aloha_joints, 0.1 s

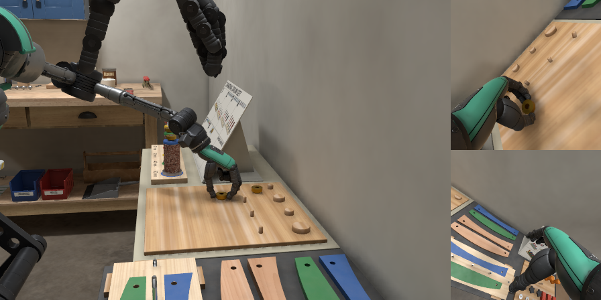R joints 108 88 -66 113 -91 91 -155, 417 -384 414, 0 0 -100, 100 0 0, 96, tips 15 -12 123, 21 106 124, 4 106 125, -13 107 122, -28 104 102. L joints 57 57 -72 92 49 -44 35, 563 266 15, 0 1 -100, -99 17 0, 28, tips 15 -25 125, 24 -69 125, 6 -67 125, -10 -40 66, -21 -39 59. Torso joints 288. Base. Camera 439 -808 445, 12 95 -27, 99 -12 1
[1.000, 0.998, -1.256, 1.604, 0.849, -0.775, 0.610, 0.29, 0.015, -0.025, 0.125, 0.024, -0.069, 0.125, 0.006, -0.067, 0.125, -0.010, -0.040, 0.066, -0.021, -0.039, 0.059, 1.884, 1.528, -1.147, 1.971, -1.582, 1.588, -2.704, 1.00, 0.015, -0.012, 0.123, 0.021, 0.106, 0.124, 0.004, 0.106, 0.125, -0.013, 0.107, 0.122, -0.028, 0.104, 0.102, 0.288, 0.000, 0.000, 0.000]

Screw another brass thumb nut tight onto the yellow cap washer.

[0.998, 0.998, -1.256, 1.604, 0.848, -0.774, 0.611, 0.28, 0.015, -0.023, 0.125, 0.024, -0.065, 0.125, 0.006, -0.065, 0.125, -0.010, -0.041, 0.066, -0.021, -0.039, 0.059, 1.884, 1.528, -1.147, 1.971, -1.582, 1.588, -2.704, 1.00, 0.015, -0.012, 0.123, 0.021, 0.106, 0.124, 0.004, 0.106, 0.125, -0.013, 0.107, 0.122, -0.028, 0.104, 0.102, 0.287, 0.000, 0.000, 0.000]
